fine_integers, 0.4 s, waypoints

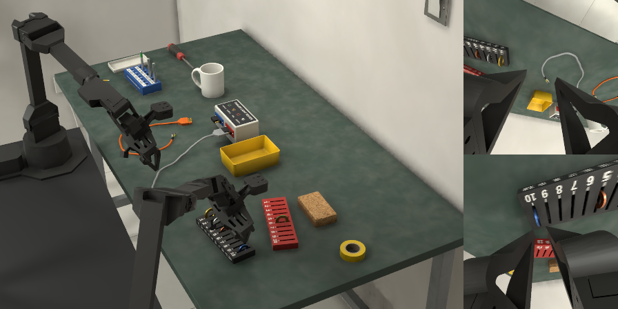R 433 -91 60, 35 7 -93, -16 99 1, 16. L 289 167 163, 35 5 -94, -15 99 0, 40. Camera -90 -1452 1292, 29 78 -56, 93 -37 -4
43339,-9055,6030,-2270,27687,519,1642,28930,16688,16256,-2056,27780,422,4008

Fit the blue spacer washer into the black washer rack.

43280,-9277,4109,-2221,27800,340,1642,28953,16668,16258,-2065,27776,410,4004
